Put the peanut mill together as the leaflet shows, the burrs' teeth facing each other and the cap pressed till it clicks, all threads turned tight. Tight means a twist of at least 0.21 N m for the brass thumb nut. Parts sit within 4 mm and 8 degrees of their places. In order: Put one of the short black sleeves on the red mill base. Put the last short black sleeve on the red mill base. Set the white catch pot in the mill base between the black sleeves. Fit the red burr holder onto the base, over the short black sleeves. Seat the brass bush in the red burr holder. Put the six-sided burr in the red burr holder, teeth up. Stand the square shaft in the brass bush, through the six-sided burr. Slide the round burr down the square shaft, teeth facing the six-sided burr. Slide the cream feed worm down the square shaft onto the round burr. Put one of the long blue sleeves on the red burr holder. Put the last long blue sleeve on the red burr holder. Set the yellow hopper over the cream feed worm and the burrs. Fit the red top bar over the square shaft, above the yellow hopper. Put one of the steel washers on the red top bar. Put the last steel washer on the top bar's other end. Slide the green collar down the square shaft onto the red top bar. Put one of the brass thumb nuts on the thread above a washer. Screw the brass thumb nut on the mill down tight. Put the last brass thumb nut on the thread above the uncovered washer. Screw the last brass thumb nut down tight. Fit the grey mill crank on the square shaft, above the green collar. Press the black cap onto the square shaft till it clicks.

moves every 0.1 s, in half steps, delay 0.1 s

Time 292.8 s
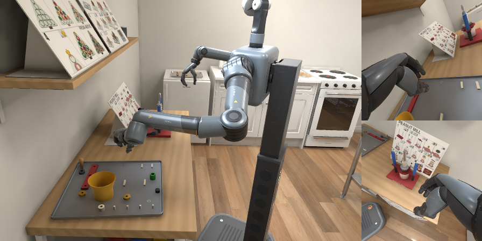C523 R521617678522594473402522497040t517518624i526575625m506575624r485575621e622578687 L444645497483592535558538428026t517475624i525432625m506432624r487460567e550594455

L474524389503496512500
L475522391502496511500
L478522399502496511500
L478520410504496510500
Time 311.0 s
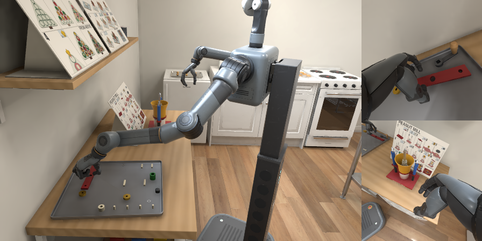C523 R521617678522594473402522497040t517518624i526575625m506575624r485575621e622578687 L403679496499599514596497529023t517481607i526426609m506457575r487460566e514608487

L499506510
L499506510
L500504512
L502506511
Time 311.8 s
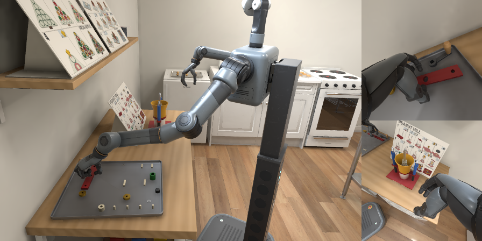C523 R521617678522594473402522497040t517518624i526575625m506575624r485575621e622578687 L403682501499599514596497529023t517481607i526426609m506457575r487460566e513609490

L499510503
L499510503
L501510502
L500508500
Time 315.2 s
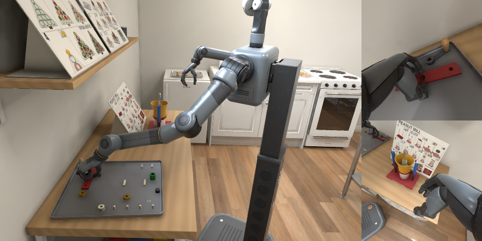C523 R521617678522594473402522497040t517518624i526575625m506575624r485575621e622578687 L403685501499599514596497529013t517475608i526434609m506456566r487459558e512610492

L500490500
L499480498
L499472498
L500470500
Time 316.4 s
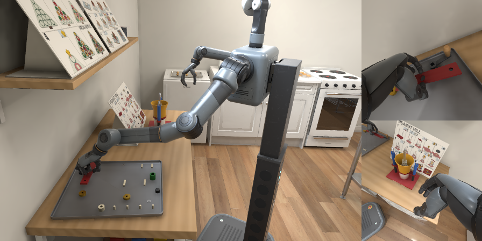C523 R520617678522594473402522497040t517518624i526575625m506575624r485575621e622578687 L403677501499599514596497529013t517475608i526434609m506455564r486458556e514608488

L514400522
L528410553500502500500
L546436582e518502484
L553454597e514508496
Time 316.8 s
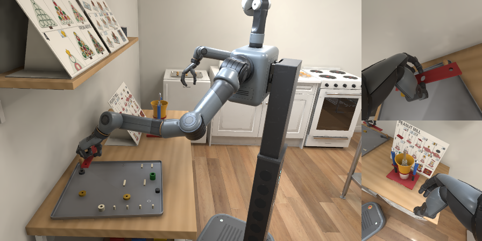C523 R520617678522594473402522497040t517518624i526575625m506575624r485575621e622578687 L406658507498599514596498529013t517475608i526434609m506455564r486458556e517606481

L554462603e508514509
L554466603e503518517
L553464606e498516523
L554466603
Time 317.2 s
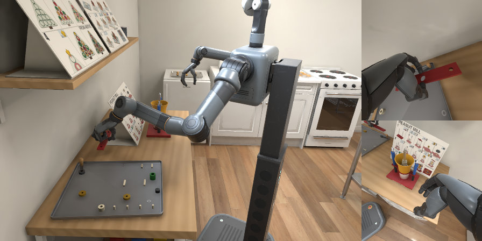C523 R520617678522594473402522497040t517518624i526575625m506575624r485575621e622578687 L419648531498599513596498529013t517475608i526434609m506455564r486458556e520610483

L555466605
L555464605
L555464605
L554464603e476508552
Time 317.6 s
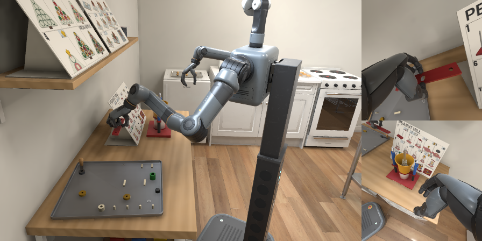C523 R521617678522594473402522497040t517518624i526575625m506575624r485575621e622578687 L429641551498599513596498529013t517475608i526434609m506455564r486458556e518613489

L554464603e474506556
L554464603e474506565
L553464601501502497500
L553464601
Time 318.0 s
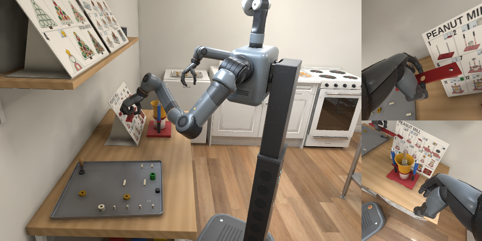C523 R520617678522594473402522497040t517518624i526575625m506575624r485575621e622578687 L441633574498599513596498529013t517475608i526434609m506455564r486458556e513615502

L554464603
L554464603
L553464601e484486585
L553464601e485480587
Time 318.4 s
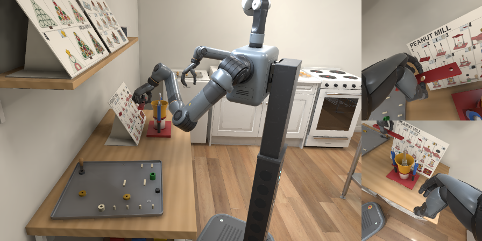C523 R520617678522594473402522497040t517518624i526575625m506575624r485575621e622578687 L453625596499599513596497528013t517475608i526434609m506455564r486458556e509615520

L552464600e493478589
L554464599
L550468593e536492605
L545486585e550500593
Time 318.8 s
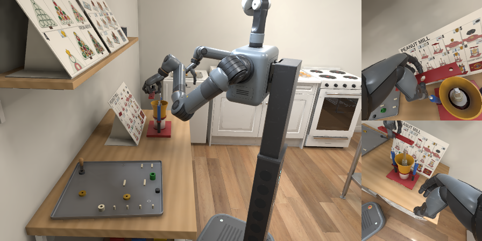C523 R520617678522594473402522497040t517518624i526575625m506575624r485575621e622578687 L465617618499599513596497528013t517475608i526434609m506455564r486458556e508610540

L540506569500502500500e536496562
L521522539
L506534510
L499526498502500499500
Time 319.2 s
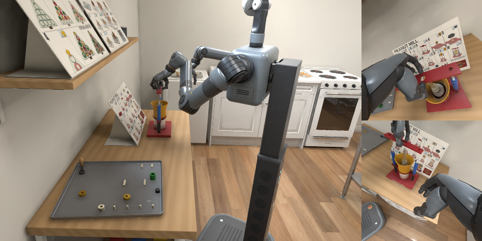C523 R521617679522594473402522497040t517518624i526575625m506575624r485575621e622578687 L473618634499599513596497527013t517475608i526434609m506455564r486458556e515609554

L498508497
hold
hold
hold
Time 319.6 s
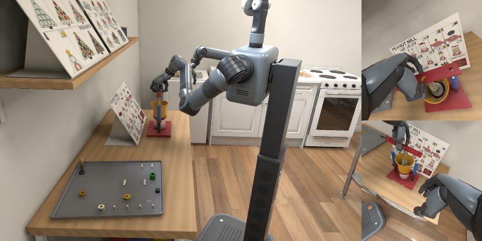C523 R520617678522594473402522497040t517518624i526575625m506575624r485575621e622578687 L473621633500599513596497527013t517475608i526434609m506455564r486458556e516611554

L500502500
L500506500
L501508502498502501500
L503506501
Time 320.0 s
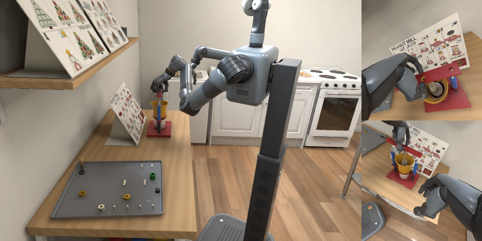C523 R520617678522594473402522497040t517518624i526575625m506575624r485575621e622578687 L473622634500599513596497527013t517475608i526434609m506455564r486458556e516611553

L502506499
L500508500
L500508500
L501506497
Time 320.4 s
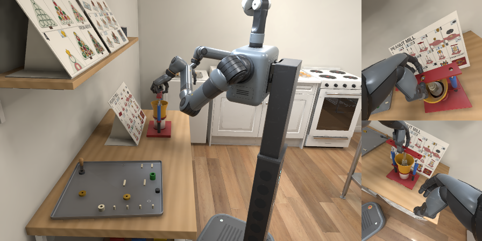C523 R521617678522594473402522497040t517518624i526575625m506575624r485575621e622578687 L473624634499599513596497526013t517475608i526434609m506455564r486458556e517611553

L501504497
L500504500
L500506500
L500508500
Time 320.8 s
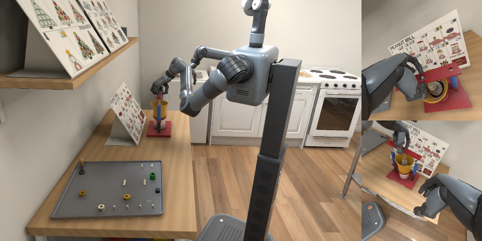C523 R520617678522594473402522497040t517518624i526575625m506575624r485575621e622578687 L473625634499599513596497526013t517475608i526434609m506455564r486458556e517612553

L499510498
L499510498
L499510498
L499508498
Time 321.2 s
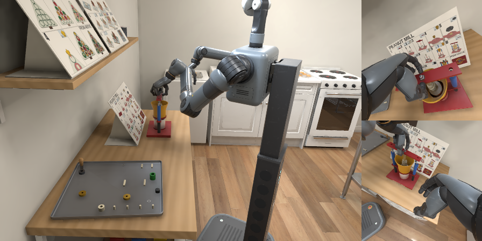C523 R521617678522594473402522497040t517518624i526575625m506575624r485575621e622578687 L473627634499599513596497526013t517475608i526434609m506455564r486458556e517612552

L500506500
L502504499
L502504499
L500504500
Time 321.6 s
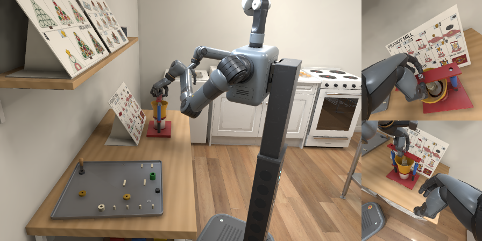C523 R521617678522594473402522497040t517518624i526575625m506575624r485575621e622578687 L473629633499599513596497526013t517475608i526434609m506455564r486458556e518613551

L500506500
L500508500
L500510500
L502510499
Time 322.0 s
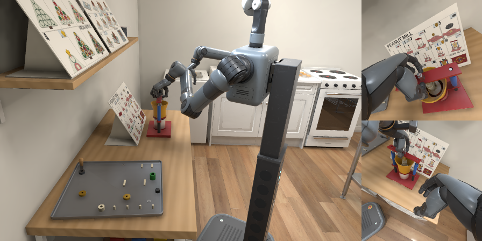C523 R521617678522594473402522497040t517518624i526575625m506575624r485575621e622578687 L473630634499599513596497526013t517475608i526434609m506455564r486458556e518613551

L502510499
L499510498
L499512498
L500512500
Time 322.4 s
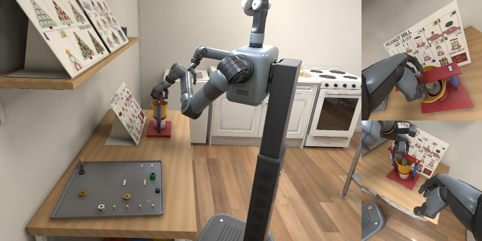C523 R521617678522594473402522497040t517518624i526575625m506575624r485575621e622578687 L473633634499599513596497526013t517475608i526434609m506455564r486458556e519614551

L500510500
L502506499
L502506499
L500504500
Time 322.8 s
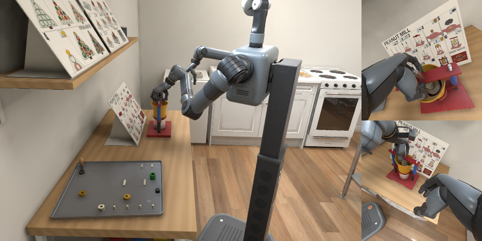C523 R520617678522594473402522497040t517518624i526575625m506575624r485575621e622578687 L473635634499599513596497526013t517475608i526434609m506455564r486458556e519615550

L500502500
L500498500
hold
hold
hold
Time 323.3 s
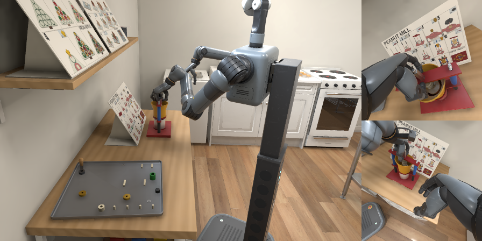C523 R520617678522594473402522497040t517518624i526575625m506575624r485575621e622578687 L473636634499599513596497526013t517475608i526434609m506455564r486458556e519615550

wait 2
L500500500t502492497i499509496
Lt500499500i500501500
Lt500501500i500499500
Lt500502500i500498500
Lt500503500i500498499
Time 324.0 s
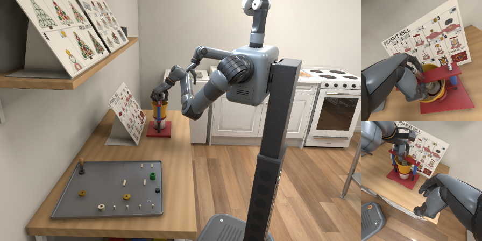C523 R521617678522594473402522497040t517518624i526575625m506575624r485575621e622578687 L473636634499599513596497526015t517475608i526433610m506455564r486458556e519615550

Lt500503500i500498500
Lt500507500i500493500m500501504r500501503
Lt500504500m500500506r500502506
Li500496500m500500506r500502508
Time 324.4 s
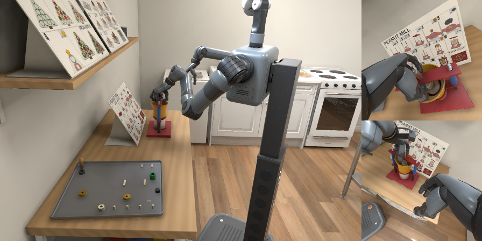C523 R521617678522594473402522497040t517518624i526575625m506575624r485575621e622578687 L473636634499599513596497526022t517481608i526428610m506456566r487458558e519615550

Lm500500506
L501494497m500500505r500500505
L501478497
L499450498m500500502
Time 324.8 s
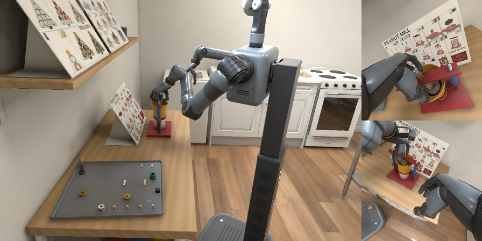C523 R521617678522594473402522497040t517518624i526575625m506575624r485575621e622578687 L473635633499599513596497526024t517482608i526426610m506456573r487460565e519615550

L498414497
L491414475
L479454435498500501500
L466500406496500500500e485524430
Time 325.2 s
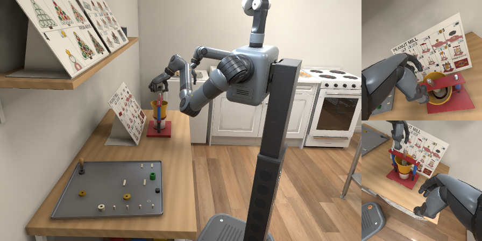C523 R521617679522594473402522497040t517518624i526575625m506575624r485575621e622578687 L472619630499599513597497526024t517482608i526426610m506456575r487460566e517612552

L460530393e492530411
L461544395497502499500
L464550395496502500500
L466548399496502500500
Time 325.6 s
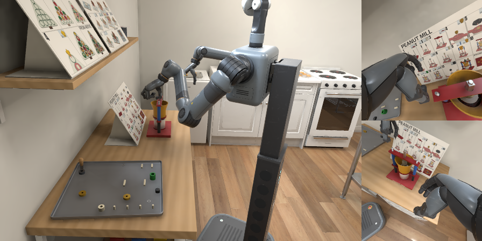C523 R520617678522594473402522497040t517518624i526575625m506575624r485575621e622578687 L463626606499599511597498525024t517482608i526426610m506456575r487460566e515618535

L466548399496502500500
L463548398496500500500e518510411
L462548396496500500500e520504410
L463546398496502500500e526500416
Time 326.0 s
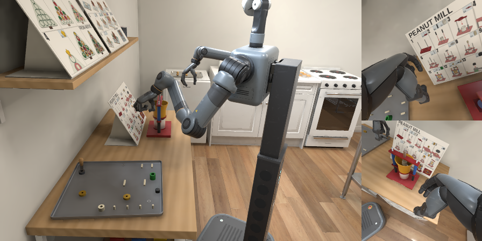C523 R521617678522594473402522497040t517518624i526575625m506575624r485575621e622578687 L455637584499600507597499524024t517482608i526426610m506456575r487460566e520622515

L463546398e529496421
L465548397497500502500e529492426
L465548397497502502500e530490430
L465548397496502500500e527486437
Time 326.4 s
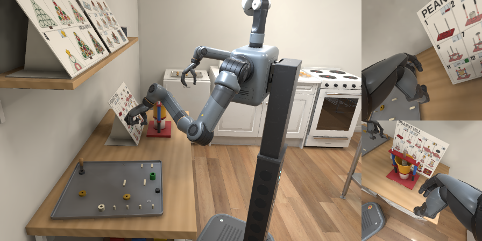C523 R521617678522594473402522497040t517518624i526575625m506575624r485575621e622578687 L447647561499600505597500523024t517482608i526426610m506456575r487460566e526621497

L463546398496500500500e525484445
L463548398497500502500e523482450
L465552402497502502500
L471560415
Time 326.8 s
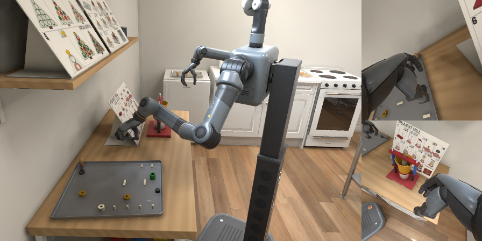C523 R520617678522594473402522497040t517518624i526575625m506575624r485575621e622578687 L439658539499600502598501522024t517482608i526426610m506456575r487460566e531618484

L483576445498500501500
L491576475
L498564492
L501542502
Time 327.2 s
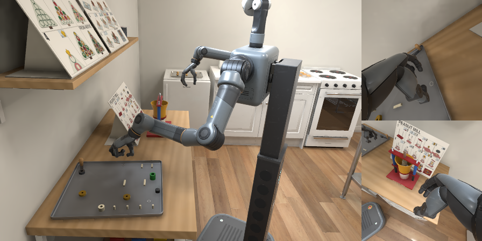C523 R520617678522594473402522497040t517518624i526575625m506575624r485575621e622578687 L435674528498600501598501522024t517482608i526426610m506456575r487460567e535617481

L502518503
L500504500
hold
hold
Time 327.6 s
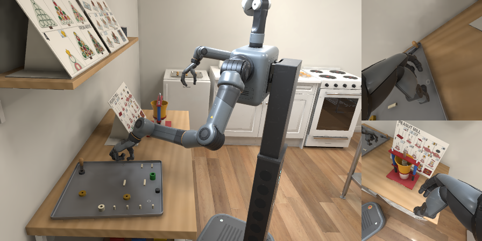C523 R521617678522594473402522497040t517518624i526575625m506575624r485575621e622578687 L435678528498600501598502522024t517482608i526426610m506456575r487460567e535618483

L501502502t501495500i500506500
L501506502499500498500
L500510500
L500510500i500503499
L502512499t500498500
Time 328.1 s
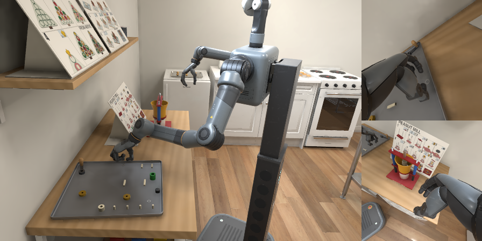C523 R521617678522594473402522497040t517518624i526575625m506575624r485575621e622578687 L435679528499600501598501522017t517477608i526431609m506456575r487460567e535619483

L500512500
L500512500t500501499i500502499
L500510500498500501500t500497498i500505498m500500498r500500498
L500510500t500500499i500501500m500500501r500500501
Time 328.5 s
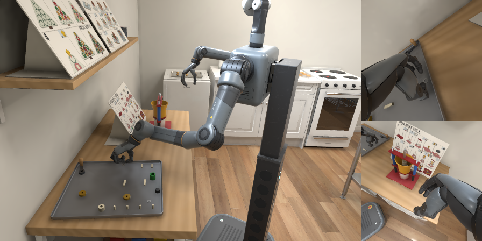C523 R521617678522594473402522497040t517518624i526575625m506575624r485575621e622578687 L435682528499600501598501522014t518476608i526433608m506456575r487460567e535619484

L500510500t500496499i500502499m500500499r500500499
L500510500t499500501i500497502m500500501r500500501
L500508500e496496498
L500506500t500501501
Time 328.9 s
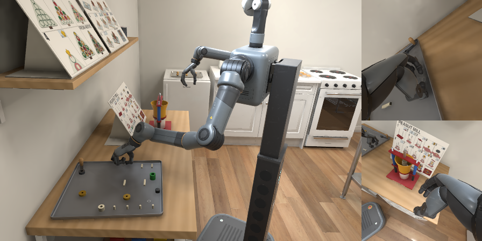C523 R521617678522594473402522497040t517518624i526575625m506575624r485575621e622578687 L435684528498600500598502522011t517473607i526435608m506456574r487460566e535620485

L499504498i500499500
L500504500
hold
hold
Lt500495500i500505500
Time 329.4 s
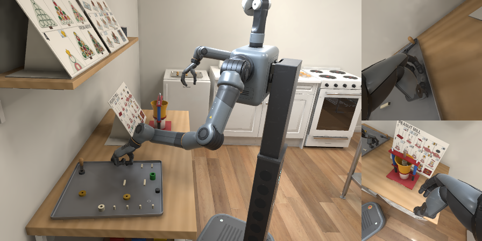C523 R521617678522594473402522497040t517518624i526575625m506575624r485575621e622578687 L435685528498600500598502522013t517474607i526433609m506456575r487460567e534619485

hold
Li500505500
Li500505500
Li500505500
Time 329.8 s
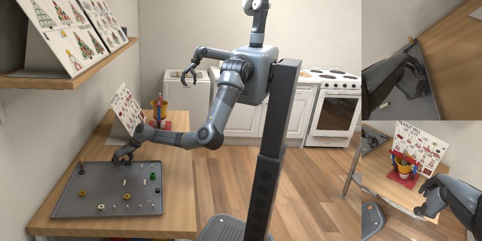C523 R521617678522594473402522497040t517518624i526575625m506575624r485575621e622578687 L435685528498600500598502522006t517470607i525438609m506456575r487460567e534619485

Lt500499500i500505500
L499502498t500498500i500505500
Lt500497500i500505500
Lt500499500i500502499
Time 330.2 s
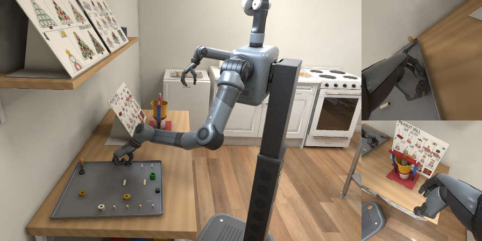C523 R521617678522594473402522497040t517518624i526575625m506575624r485575621e622578687 L435685528498600500598502522003t517469608i525443609m506456575r487460567e534619485

L502504499t501497498i500503497m500500497r500500497
hold
Lt500495499i499505498m500500497r500500497
Lm500500497r500500497
hold
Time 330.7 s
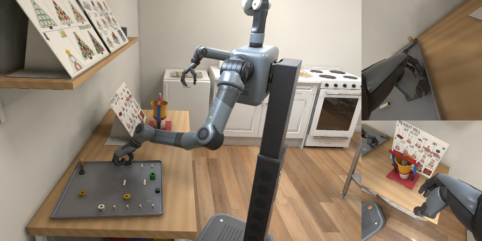C523 R521617678522594473402522497040t517518624i526575625m506575624r485575621e622578687 L435685528498600500598502522003t517469607i525443609m506456572r487460563e534619485

Lm500500497r500500497
L500500500
L499498498m500500497r500499497
L499494498
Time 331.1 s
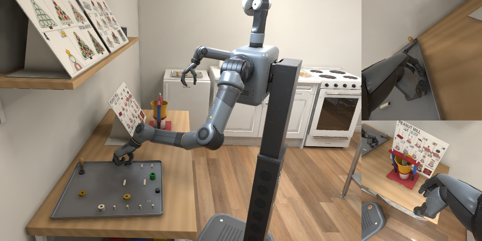C523 R521617678522594473402522497040t517518624i526575625m506575624r485575621e622578687 L435685528498600500598502522002t516468608i525443610m506456569r487460561e534619485

L500486500
L500480500t502495498i500505497m500499498r500499499
L502480499
L500480500502500499500
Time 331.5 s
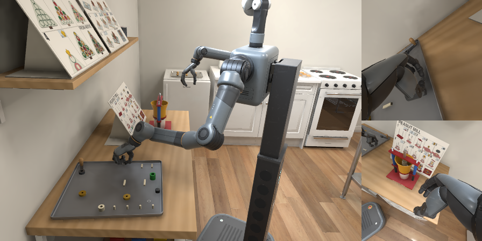C523 R521617678522594473402522497040t517518624i526575625m506575624r485575621e622578687 L435682528498600500598502522002t516469608i525444610m506456566r487459558e535619484

L500484500
L500488500
hold
L500498500
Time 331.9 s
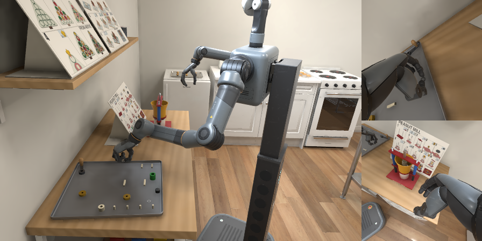C523 R520617678522594473402522497040t517518624i526575625m506575624r485575621e622578687 L435679528499600501598501522003t517469608i525444610m506455565r487458558e535618483

hold
hold
L500476500
L502450503500502500500
L507426519500506500500
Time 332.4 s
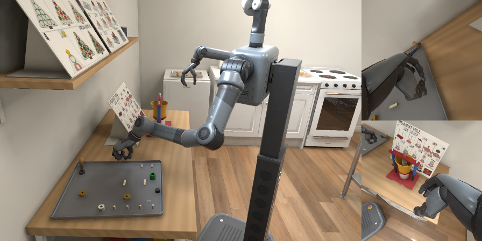C523 R520617678522594473402522497040t517518624i526575625m506575624r485575621e622578687 L435675528499600501598501522003t517469608i525444610m506455565r487458558e535618482

L512412542500510500500e483486492
L519424573499514498500e477492505
L527442598499520498500e473502521
L530454606500524500500e471506529
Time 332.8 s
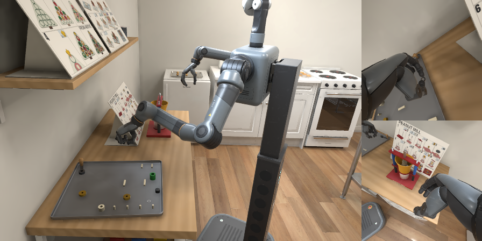C523 R521617678522594473402522497040t517518624i526575625m506575624r485575621e622577687 L439658540499600501599501513003t517469608i525444610m506455565r487458558e532616481

L531456608500524500500e469506533
L531454608500524500500e465504543
L529454604500524500500e464504548
L529456604502524499500e461502552
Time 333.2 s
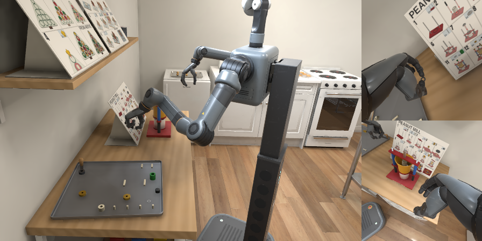C523 R521617678522594473402522497040t517518624i526575625m506575624r485575621e622578687 L445648564498600500600502494003t517469608i525444610m506455565r487458558e525617489

L530456606502522499500e460500557
L530454606500522500500
L531454608500524500500
L530454606500524500500
